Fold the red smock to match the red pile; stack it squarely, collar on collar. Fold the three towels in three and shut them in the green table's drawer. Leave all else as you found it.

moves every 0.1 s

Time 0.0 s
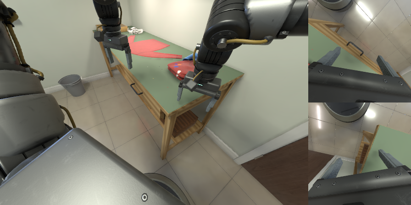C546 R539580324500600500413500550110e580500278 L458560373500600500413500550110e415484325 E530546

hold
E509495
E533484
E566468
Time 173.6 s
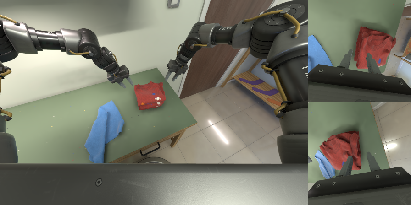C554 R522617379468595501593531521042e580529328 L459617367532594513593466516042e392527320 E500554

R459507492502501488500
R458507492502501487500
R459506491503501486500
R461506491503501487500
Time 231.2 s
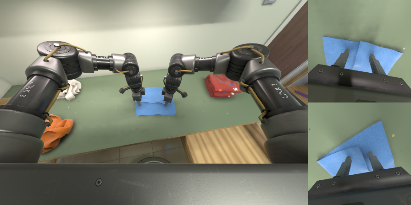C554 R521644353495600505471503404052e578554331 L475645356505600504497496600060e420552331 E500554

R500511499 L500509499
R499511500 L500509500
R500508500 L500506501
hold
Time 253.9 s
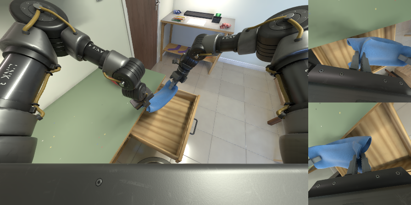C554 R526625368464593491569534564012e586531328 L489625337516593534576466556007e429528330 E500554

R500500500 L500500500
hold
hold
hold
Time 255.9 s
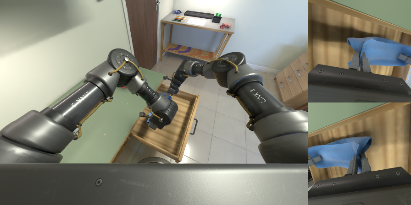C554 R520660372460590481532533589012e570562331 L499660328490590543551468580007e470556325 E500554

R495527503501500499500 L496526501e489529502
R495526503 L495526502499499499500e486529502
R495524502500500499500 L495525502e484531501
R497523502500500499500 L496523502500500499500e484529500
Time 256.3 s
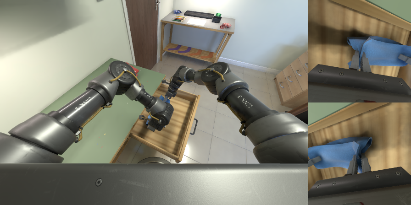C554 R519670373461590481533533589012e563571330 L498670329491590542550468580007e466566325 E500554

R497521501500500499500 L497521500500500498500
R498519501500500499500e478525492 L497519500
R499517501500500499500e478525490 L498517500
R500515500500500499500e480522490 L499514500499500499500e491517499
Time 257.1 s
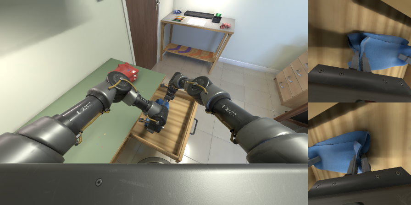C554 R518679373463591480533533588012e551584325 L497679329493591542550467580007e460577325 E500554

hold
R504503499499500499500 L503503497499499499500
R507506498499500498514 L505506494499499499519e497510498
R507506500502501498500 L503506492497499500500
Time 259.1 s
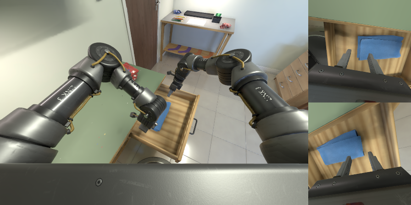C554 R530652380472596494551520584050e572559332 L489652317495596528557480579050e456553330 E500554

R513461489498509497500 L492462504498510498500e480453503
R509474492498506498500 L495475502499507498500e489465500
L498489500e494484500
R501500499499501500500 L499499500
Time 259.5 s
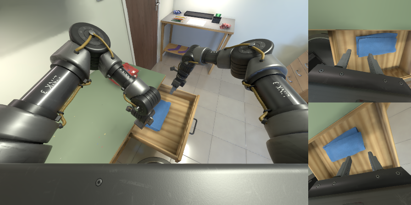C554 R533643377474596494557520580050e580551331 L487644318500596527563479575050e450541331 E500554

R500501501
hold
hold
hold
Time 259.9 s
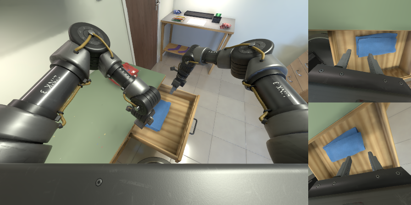C554 R533643377474596494557521579050e580551331 L487644318500596527563479575050e450541331 E500554

R500500499
R501500499 L501500500
hold
hold
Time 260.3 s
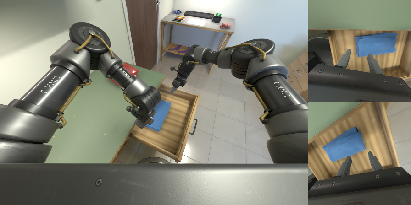C554 R533644377474596494557521579050e580551331 L488644318500596527563479575050e450541330 E500554

hold
hold
R497495491500506499500 L487493510499505499500
R496490482500512499500 L476486520498511497500
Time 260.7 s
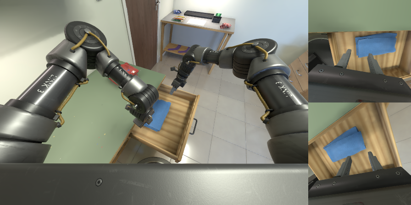C554 R533643375474596495561520576050e581550330 L485642320501596526566479572050e447540331 E500554

R495485477501516499500 L468482527498514496500
R494484477501517499500e525490493 L467482527498514496500
R495484477501517499500 L467482527498514496500
R496486477501517499500 L469482526497514496500
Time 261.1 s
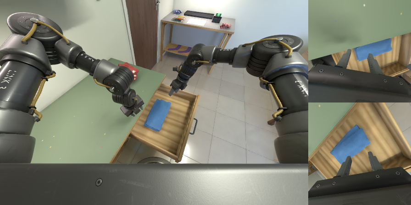C554 R531636366475597503577518561050e592546328 L473635331511597522577478559050e419535330 E500554

R497486477501517499500 L469482527497515496500e433489481
R496486478500516499500 L469482527498515496500
R497487478500516499500 L469483524498514496500
R499488480500517499500 L470485521498514496500
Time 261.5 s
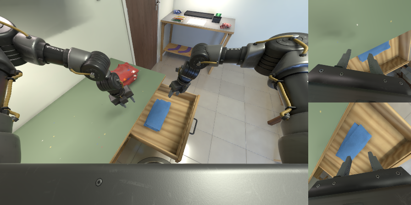C554 R530631358478597509589516542050e597544326 L461628341520597516586475544050e396532322 E500554

R502491482498517500500 L472488518499513497500
R505492486496517502500 L474490514500511499500
R509495488494517504500 L476493509501509500500
R511496490494517504500 L478494506501509500500
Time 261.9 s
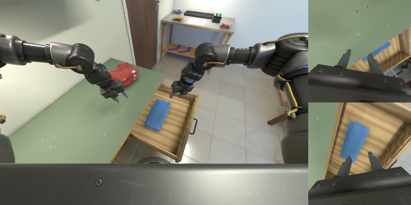C554 R532628352477597509596521519050e601543324 L450624346524596513591473531050e384531316 E500554

R511497490494517504500 L479495506501509500500
R510496490495517504500 L478495506502509500500
R511496491495518504500 L478496505502508500500e487495489
R511496491495518503500 L478496505501508500500
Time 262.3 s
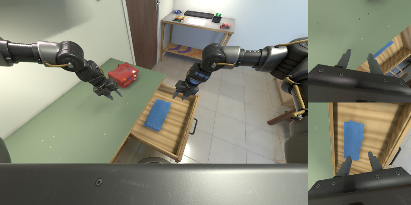C554 R537627349474596508596526495050e608545321 L442623348525596512594473520050e377530311 E500554

R512497491494518503500 L478495505501509500500
R511497491494517504500 L478495505501509500500
R511496491495517504500 L477495505501509500500
R511496490495517504500 L478496505501509500500
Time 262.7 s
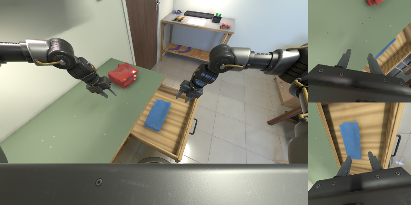C554 R541626345471595508591530471050e615546317 L433621350527596510596472508050e372529307 E500554

R511496490495517504500e515498489 L478496506502509500500
R510497491495516503500e516497490 L480496505502508500500
R507498495497511502500e510499493 L486497503501505500500
R503499497
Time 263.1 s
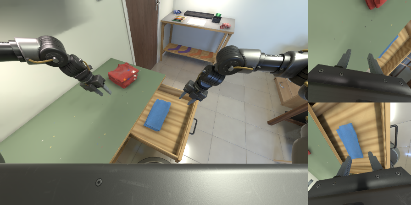C554 R544624342469595509583531453050e620545314 L427619352528596509596472498050e369529303 E500554

hold
hold
hold
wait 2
R500500501
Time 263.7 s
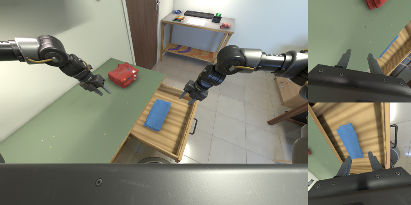C554 R544624342469595508583531453050e620545313 L427619352528596509596472498050e369529303 E500554

hold
L500499500
hold
hold
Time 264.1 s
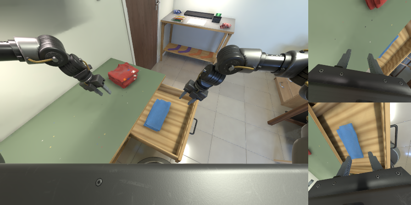C554 R544624342469595508583531453050e620545313 L427619352528596509596472498050e369529303 E500554

L500500500
B500500501
B500500506
B500500515
R499500500 B500500524
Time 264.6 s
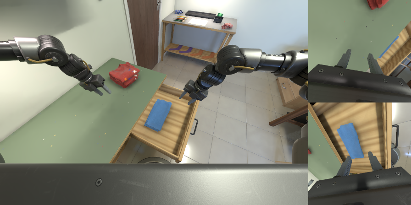C554 R544624342469595508583531453050e620545313 L427619352528596509596472498050e368529303 E500554

R498500500 L498500499 B500500532
B500500538
R499500500 B500500546
B500500552
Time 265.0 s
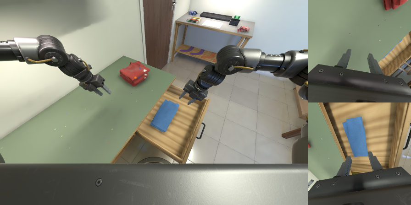C554 R544624342469595508583531453050e620545314 L426619352528596509596472498050e368529303 E500554

B500500559
R499499500 L499500500 B500500565
B500500570
L499500499 B500500574
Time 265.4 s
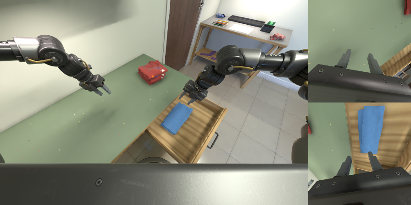C554 R544624343469595508583531453050e620545314 L426619352528596509596472498050e368529303 E500554

B500500578
L499500499 B500500580
R499500500 B500500582
B500500584
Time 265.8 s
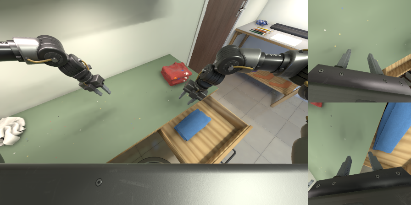C554 R544624343469595508583531453050e620545314 L426619351528596509596472498050e368529303 E500554

B500500586
B500500586
B500500585
B500500583
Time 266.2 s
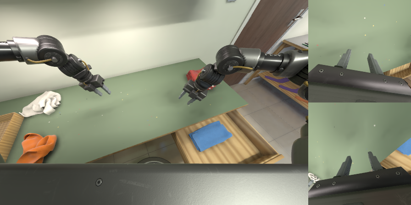C554 R543624343469595508583531453050e620545314 L426619351528596509596472498050e368529302 E500554

B500500580
B500500578
B500500576
B500500569
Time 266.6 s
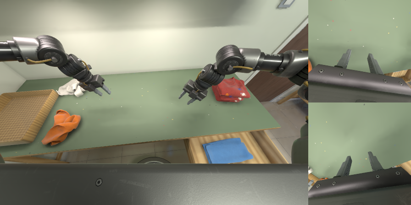C554 R543624343469595508583531453050e620545314 L426619351528596509596472498050e368529302 E500554

B500500564
R501500499 B500500560
L501499500 B500500553
R501500499 B500500546
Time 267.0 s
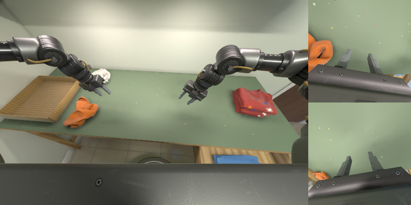C554 R543624343469595508583531453050e620545314 L426619352528596509596472498050e368529303 E500554

B500500539
R502500500 L502500500 B500500532
B500500524
B500500516
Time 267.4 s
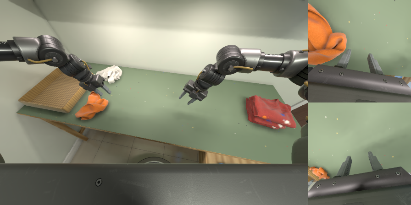C554 R544624343469595508583531453050e620545314 L427619352528596509596472498050e369529303 E500554

R501500499 L501500501 B500500508
hold
hold
hold
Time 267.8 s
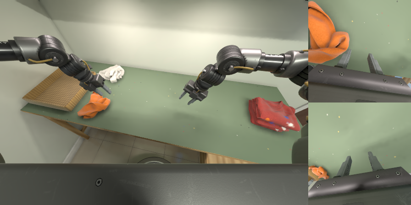C554 R544624342469595508583531453050e620545314 L427619352528596509596472498050e369529303 E500554

hold
L497500499500500500505
L485502495499501502500
L470504490498501503500e484508486
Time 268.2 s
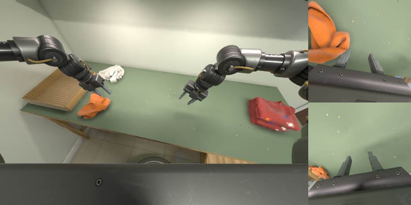C554 R544624342469595508583531453050e620545314 L425620351527596508596473498055e368529302 E500554

L460505487497501504497e481511483
L458505487497502504500e483507483
L458505487497502504500e486504484
L459505487497502505500e486507484
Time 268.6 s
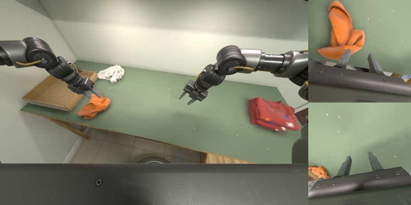C554 R544624342469595508583531453050e621546314 L409622347522597504597478497052e361532296 E500554

L460505487497502505500e486509484
L459505487497502505500e488505485
L461506488497501504500
L464509488497501504500
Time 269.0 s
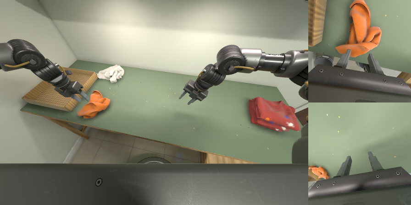C554 R544624342469595508583531453050e620545314 L393624342517599500598483495052e356534290 E500554

L469513488498501504500
L475516489500500503500
L479518490501499502500
L481520491501499502500e492516490
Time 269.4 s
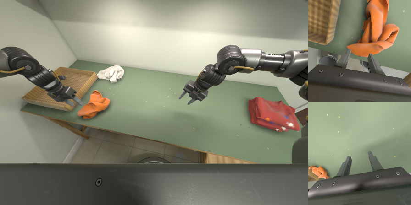C554 R544624342469595508583531453050e620545314 L383629337513599499599487495052e353537285 E500554

L483521492500499502500
L485520492500499502500
L490513495
hold
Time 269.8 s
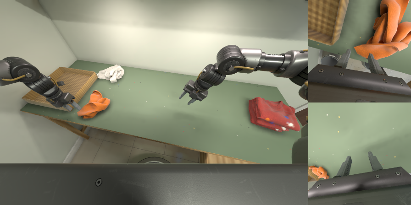C554 R544624342469595508583531453050e620545313 L377637334511599499599489496052e351542282 E500554

hold
hold
L501508500
L501517500
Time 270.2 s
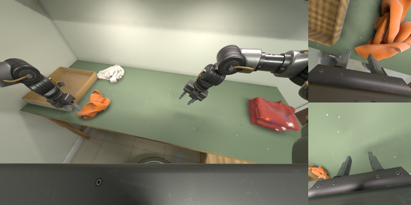C554 R544624342469595508583531453050e620545314 L377639334511599499599489496052e351543283 E500554

L500522500
L500522500
L500518500
L501514500
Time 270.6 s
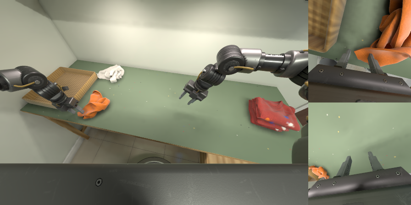C554 R544624342469595508583531453050e620545314 L377647334511599499599489496052e352546285 E500554

L501511500e501511501
L500510500
L499507499
hold
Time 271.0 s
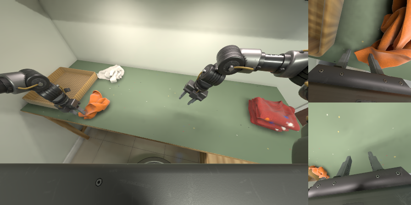C554 R544624342469595508583531453050e620545314 L377650335511599499599489496053e352550285 E500554

hold
hold
L501502500500500501493
L502502500500500501487
L504502500
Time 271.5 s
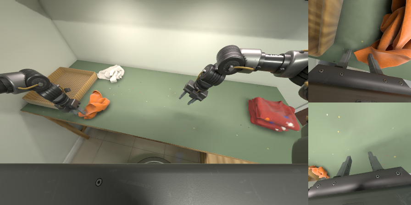C554 R544624342469595508583531453050e620545314 L378649335511599499599489496043e352550285 E500554

L504502500500500501483
L503502499
L503502499500500501494
L504502499
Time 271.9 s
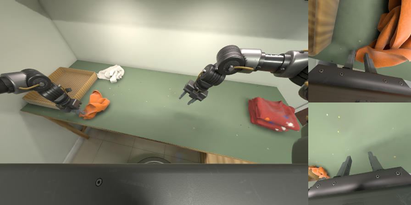C554 R544624342469595508583531453050e620545314 L379649335511599500599489496027e352550286 E500554

L504502499500500500493
L505502499
L504502499500500500494
L504502499
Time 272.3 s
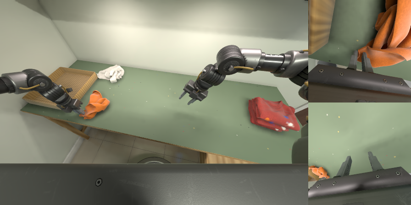C554 R544624342469595508583531453050e620545314 L381649335511599500599489496014e352550286 E500554

L503503499500500501495
L505503499
L504502499500500501495
L504502500
